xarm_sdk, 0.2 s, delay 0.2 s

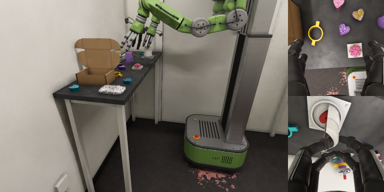R 590 -107 900, 38 13 -92, -28 96 1, 4, tips 18 -9 146, 18 11 147, -18 5 145, -18 -6 145. L 599 252 950, 42 5 -91, -14 -98 -11, 126, tips 18 74 147, 18 -74 147, -18 -74 147, -18 74 147. Base. Camera 274 1233 1115, 22 -87 -43, -97 -24 -3
right.set_servo_cartesian([590.1, -106.8, 899.5, 179.1, 23.6, -163.9])
right.set_gripper_position(25)
right.move_thumb(18.3, -8.9, 146.3)
right.move_index(18.4, 10.8, 146.8)
right.move_middle(-18.4, 4.9, 145.4)
right.move_ring(-18.4, -5.6, 145.1)
left.set_servo_cartesian([598.9, 251.5, 950.3, -172.8, -24.0, -10.8])
left.set_gripper_position(850)
left.move_thumb(18.4, 74.0, 146.6)
left.move_index(18.4, -74.1, 146.5)
left.move_middle(-18.4, -74.1, 146.5)
left.move_ring(-18.4, 74.1, 146.5)
base.move(0.0, 0.0, 0.0)

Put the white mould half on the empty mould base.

right.set_servo_cartesian([589.8, -106.4, 891.6, 178.9, 23.7, -164.0])
right.set_gripper_position(0)
right.move_thumb(18.4, 6.5, 138.8)
right.move_index(18.4, -12.7, 135.0)
right.move_middle(-18.4, -13.0, 135.5)
right.move_ring(-18.4, 12.4, 135.9)
left.set_servo_cartesian([598.7, 251.6, 950.4, -172.9, -23.9, -10.7])
